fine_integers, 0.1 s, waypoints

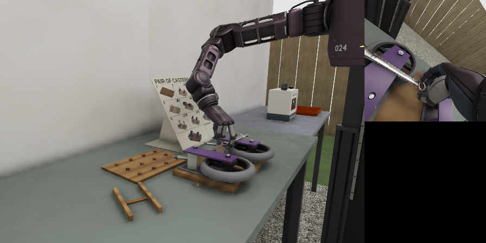R 408 -173 84, 0 1 -100, -33 94 1, 25, tips 12 24 104, 21 63 106, 5 60 107, -8 36 48, -18 35 43. Base. Camera 836 448 307, -41 -89 -21, -91 42 1
40818,-17290,8395,-5213,30977,89,2452,1203,2414,10378,2122,6279,10627,457,5973,10675,-826,3608,4767,-1830,3501,4338,0,0,0

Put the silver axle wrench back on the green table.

40785,-17264,10006,-5211,30980,94,3613,1204,1607,10461,1984,6343,10564,507,6349,10574,-823,3389,5342,-1833,3349,4807,-6,4,-1
